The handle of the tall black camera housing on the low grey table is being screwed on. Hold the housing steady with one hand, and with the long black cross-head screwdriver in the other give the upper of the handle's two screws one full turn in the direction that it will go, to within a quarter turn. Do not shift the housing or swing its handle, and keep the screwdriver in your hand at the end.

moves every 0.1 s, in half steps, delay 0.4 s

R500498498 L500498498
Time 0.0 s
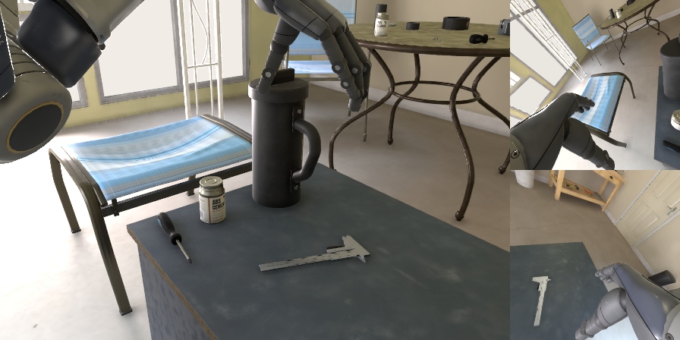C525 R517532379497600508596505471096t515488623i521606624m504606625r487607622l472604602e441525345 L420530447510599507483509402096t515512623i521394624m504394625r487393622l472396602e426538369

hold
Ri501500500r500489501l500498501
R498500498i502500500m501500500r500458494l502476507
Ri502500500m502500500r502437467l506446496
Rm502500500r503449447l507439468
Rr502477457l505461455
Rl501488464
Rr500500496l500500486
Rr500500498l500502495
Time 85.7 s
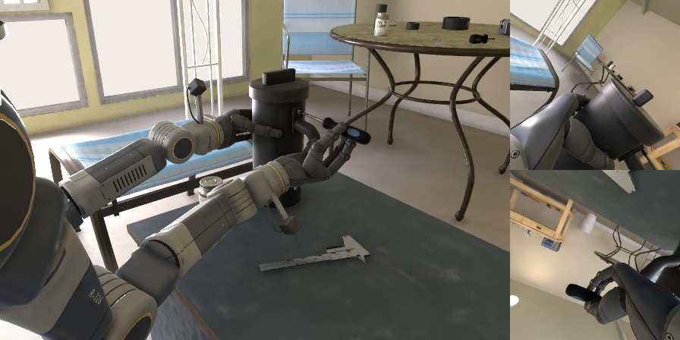C525 R539563425559422519559558556016t518530624i526560625m507561625r490543556l478542551e458583334 L509573464598514513513500401096t515512623i521392623m504392625r487393621l472398604e409592379

R490490501481498526500 Lt499493502i500506502m501507501
R490490503479498528500 Li500505502r501505501
R490488503479498530500 Lt499493502
R490488501479498530500 Lt499492502i500506502m500507501
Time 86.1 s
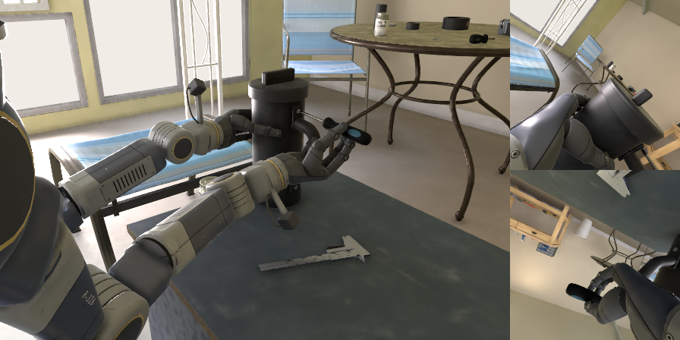C525 R540564426564426523554564554016t518530624i524561626m506561625r490543556l478542551e454583334 L509573464598514514514500401096t516512623i521390622m504391625r487392621l472398604e409592379

R490492501479498528500e429394562 Lt499488503i500508503m500508502
R490492501479498530500e447388558 Lt499474504i500515504m500512502r500507502
R490492503479498530500e470394551 Lt500458503i500523505m500517502r500509502
R492492503479498530500t500538481i497478490e487406541 Lt500458502
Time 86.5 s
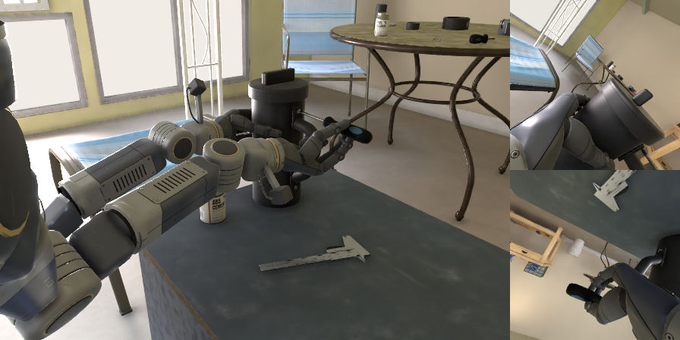C525 R540563426579448533538583541016t517531624i523561626m506561626r490543556l478542551e439574342 L509573464598514514514499401096t515513623i521390622m504391625r488392621l472398604e410592379

R494492503478498532500 Lt500463504i500522506l500503502
R496490504478498532500 Lt499473504i500518505m501515501r501506502
R496490504479498530500 Lt499479504i500515505m501513501
R496492504479498530500i494480491 Lt498482504i500514505r501507502
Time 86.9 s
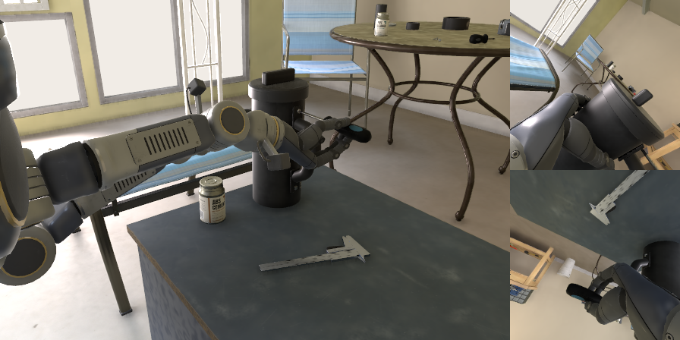C525 R539562425587471540519594527016t517531624i523561626m506561626r490543556l478542551e428552354 L509573464598514514514499401096t515511623i521392623m504392625r487392621l472398604e410592379

R494492503479498530500 Lt498483504i500512504m500512502
R493492505479498530500 Lt498484504i500512504
R495490508478498532500i498477490m499480490 Lt499474505i500516505m500512501
R495490508480500532500 Lt499467505i500519505m501514501r500506502
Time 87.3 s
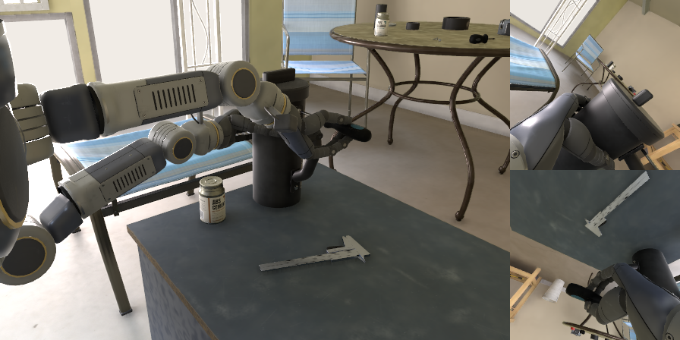C525 R539562426590498543497599512016t518530624i526561626m506561626r490543556l478542551e429536360 L509573464598514514514499401096t515512623i521391623m504392625r488393621l472401605e410591379

R495490506481500530500
R498492504479498530500t497539481i491482492 Lt500467505m500515501r500507502l500501500
R500494504476498532500 Lt500466505i500519505m500516501r500508502
R499494506478498532500 Lt500464505i500520505l500499500
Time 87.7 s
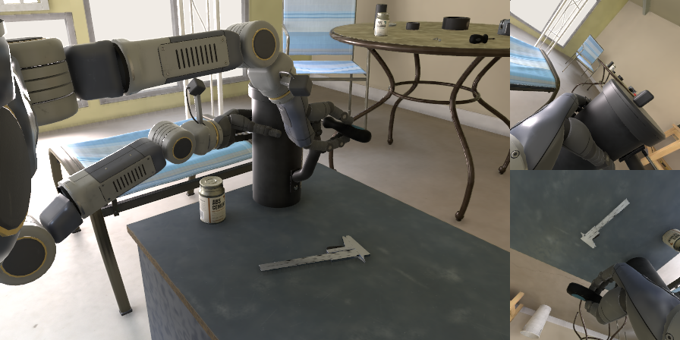C525 R539561425588521542478598497016t517531624i522562626m506562626r490543556l478542551e438524365 L508573464598514514514499401096t515515622i521391623m504393625r488394622l472402606e409591379

R497492506481498528500t498539481i494479491m495481490
R496494504483498522500
R496496502490498515500 L505498492t499465504i500520505
R498496498 L505498494
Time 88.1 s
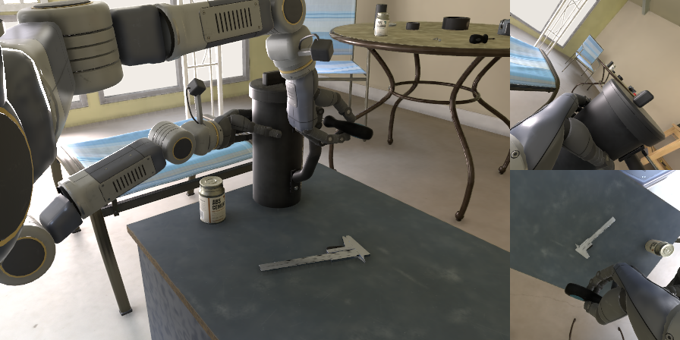C525 R539560426580549535455587481016t518530624i526561625m510561626r490543556l478542551e452516367 L508573464598514514514500401096t515513623i521392623m504393625r487394622l472403606e409591379

R499498494502500500500t500538482i499477490 L502498496
R499500490507500493500
R499504490514500483500i496479491m499480489
R497504492519500476500t505540481i492487495
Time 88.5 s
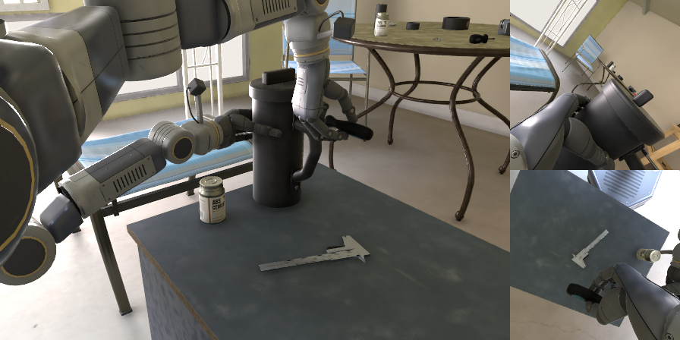C525 R540560426571565529442576471016t516531624i521562626m506561626r490543556l478542551e468513366 L508573464598514514514499401096t515513623i521392623m504393625r487393622l472401605e409591379

R495506493521500472500t509540481i494489495m496478488
R497506494521500470500t513539482i497486494m493477488
R499504494519500470500
R496504496521500472500t513539481
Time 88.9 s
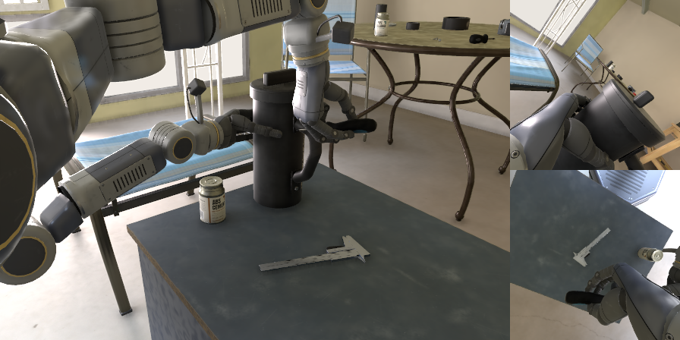C525 R540560425574559532447581475015t510530624i528556624m509563626r490543556l478542551e460513367 L509573464598514513513500401096t514513623i521393623m504393625r487394622l472401605e409591379

R496506498521502472500
R498506498521502472500
R498506498521500472500t512540480m494477487 Lt501464505i499518505l500499500
R498506496521500472500
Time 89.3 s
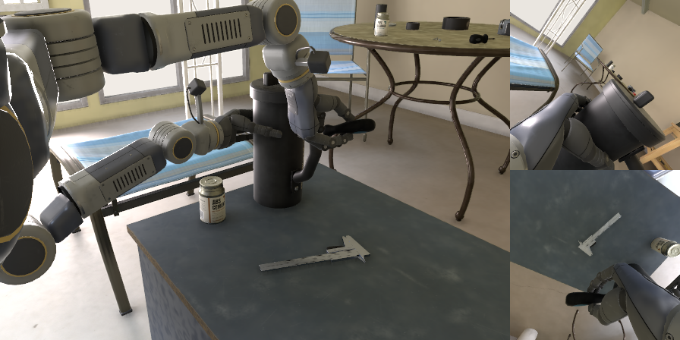C525 R540561424584535540466593489015t509530624i525557625m511562626r490543556l478542551e443520366 L509573464598514513513499401096t514513622i521393624m504393625r487394622l472401605e409591379

R500506496521500470500i496482492m496478488
R500506498521500470500t505540481i496479491m500482491 Lt501465505i500517505l500502501
R500506498521500472500t502539481m501485493
R500506498521500472500 Lt501466506i500516505m500513501r501505501l500499500
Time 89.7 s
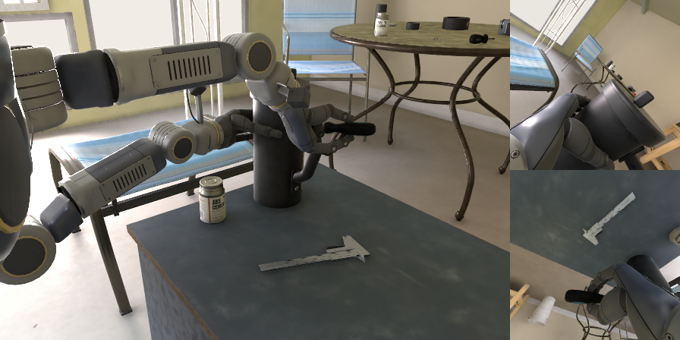C525 R540561424590510543487599505016t514530624i525559625m509562625r490543556l478542551e432529363 L509573464598514513513499401096t514514622i521392623m504393625r487394622l472401605e409591379

R500506498521500472500t499540481m496483491
R502506500521500472500
R502504502521500470500 Lt502467506i500514504
R504506500521500472500m501485492
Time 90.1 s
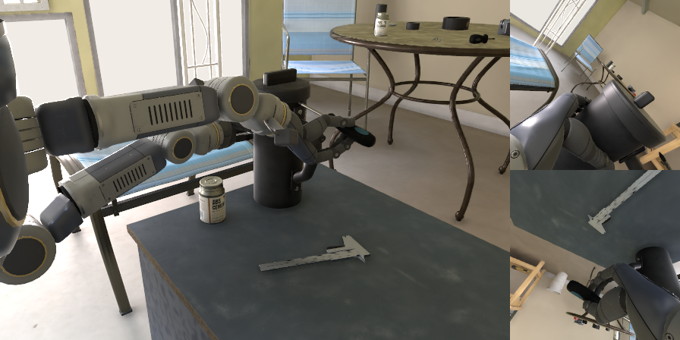C525 R540562424589483543508597521015t521530624i525561626m509559624r490543556l478542551e427542357 L509573464598513513513500401096t514515622i521393624m504395626r487395623l472403606e409591379

R504506500523500472500
R502506500523500472500
R500508500523500472500t500539481
R500506502523500472500
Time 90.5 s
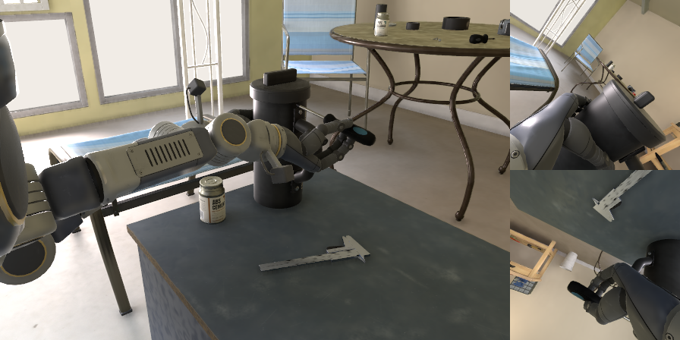C525 R540562424582457538530589536015t519530624i524561626m503558624r490543556l478542551e430562349 L509573464598514513513500401096t515515622i521393624m504394626r488395623l472401605e409591379

R502504502521498474500
R500502502517498478500
R500498500512498485500
Rt500539481m501484491
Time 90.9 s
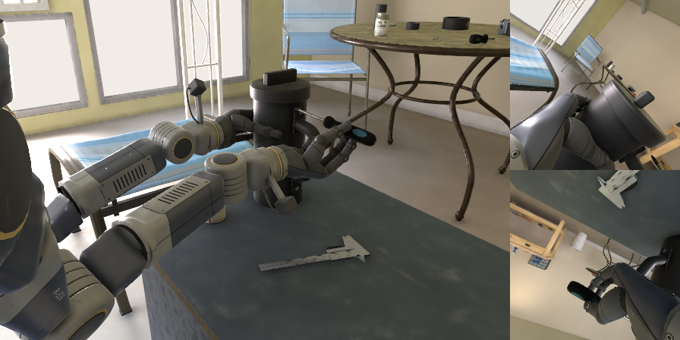C525 R540563424571436529547574548015t519530624i524561626m504559625r490543556l478542551e448581336 L509573464598514513513500401096t515515622i521393624m504394626r488395623l472401605e409591379

hold
hold
R500498498500504500500
R502498496498508500500m499481490
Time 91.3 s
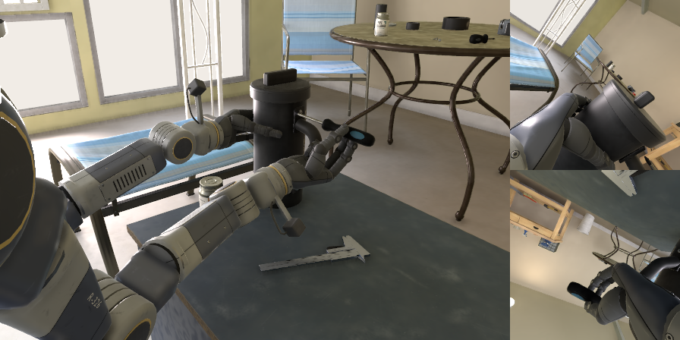C525 R540564425559422520558559557015t518530624i524561626m504559625r490543556l478542551e458584333 L509573464598514513513500401096t515515622i521393624m504394626r488395623l472401605e409591379

R502498498498510500500
R502496498498510500500
R500496500498510502500i495481492m497479490
R500498500498510502500
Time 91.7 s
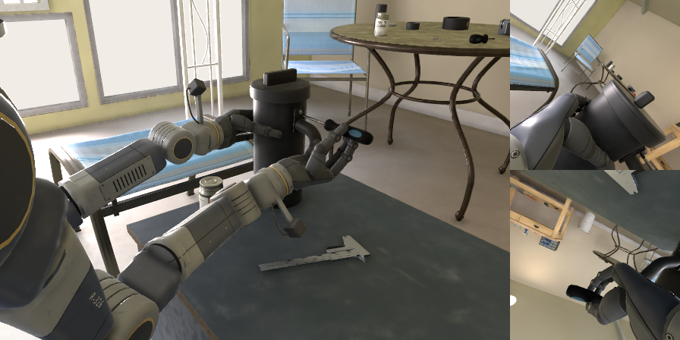C525 R540564425559422520558558557016t515530624i525560626m506562625r490543556l478542551e459584333 L509573464598513513513500401096t515515622i521393624m504394626r488395623l472401605e409591379

hold
Rt507538482m494478489
hold
Rt509538482m494477488
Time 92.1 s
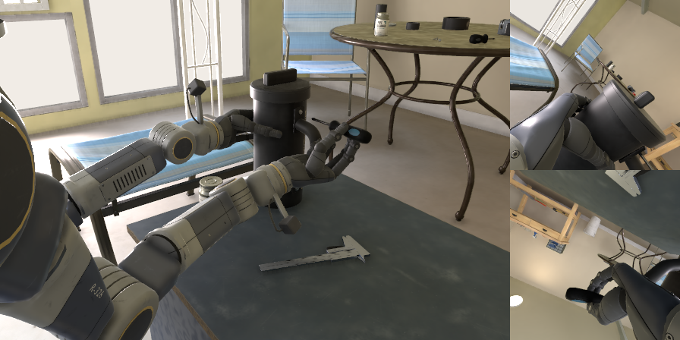C525 R541564424561422517562559551016t513531624i525560625m509562625r490543556l478542551e458581336 L509573464598513513513500401096t515515622i521393624m504394626r488395623l472401605e409591379

hold
R500498496502494498500
R503498494504490498500 Lt502466506i499513504r499506501l500499500
R503498492504488500500
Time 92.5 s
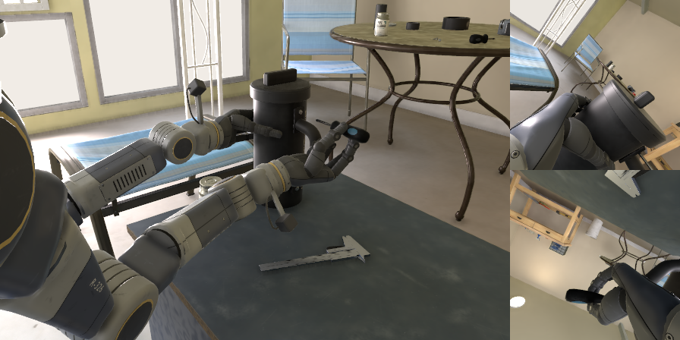C525 R541564424561422516563560549015t512531624i523559625m511562625r490543556l478542551e458581337 L509573464598513513513500401096t515515622i521393624m504394626r488395623l472401605e409591379

R501498494504488500500t507540481
R500498496504488500500 Lr500506501l500502501
R500498498504488500500
Ll499500500
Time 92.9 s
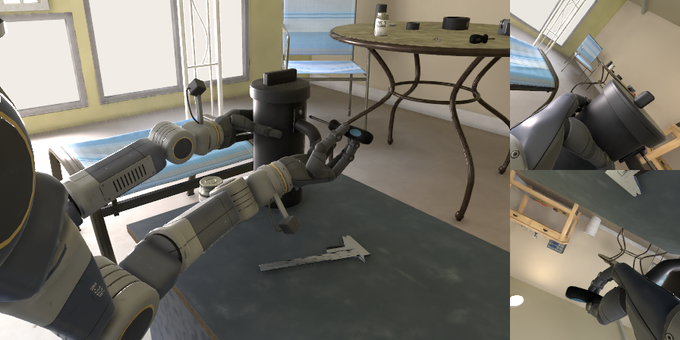C525 R541564424560422517562559551016t514530624i523560625m509561625r490543556l478542551e458582336 L509573464598513513513500401096t515515622i521393624m504394626r488395623l472401605e409591379

Rt502541480i498480491m496482490
hold
hold
R500498498498502500500t499540481i494483493m496483491
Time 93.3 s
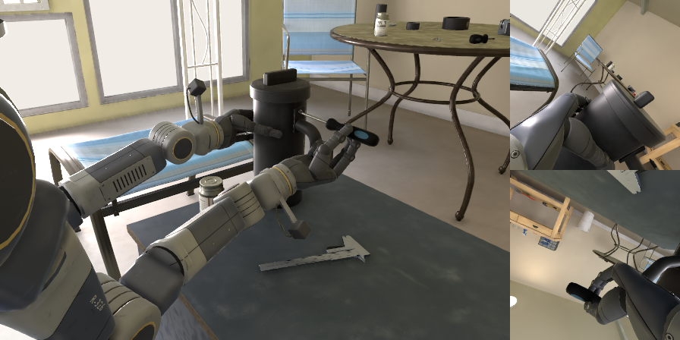C525 R542563424559422520557558559016t518529624i523560625m509559625r490543556l478542551e459584332 L509573464598513513513500401096t515515622i520392623m503394626r487395622l473402606e409591379

R500498498498506500500
R498498500496506500500t502541480m498483491 Li500513504l500498499
R496498502496506498500i497480491m504487493
R498498502496508498500t502540480m505489494
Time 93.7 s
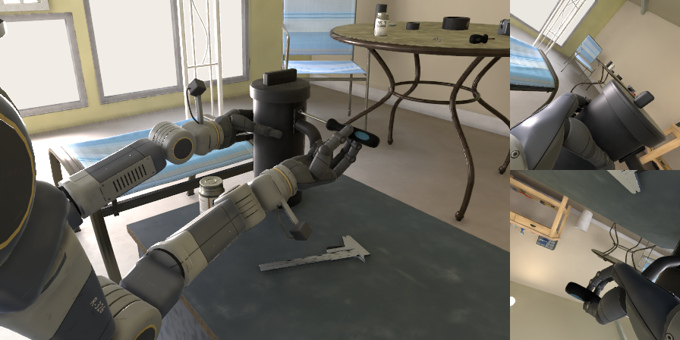C525 R542564424559422520556557560015t519529624i527559625m509559624r490543556l478542551e459585331 L509573464598513513513500401096t515515622i520392623m503394626r487395622l472403606e409591379

R498498502496508500500m503487493 Lr501506501
Ri495482492m499482491
R498498500i494484493m498480490
hold
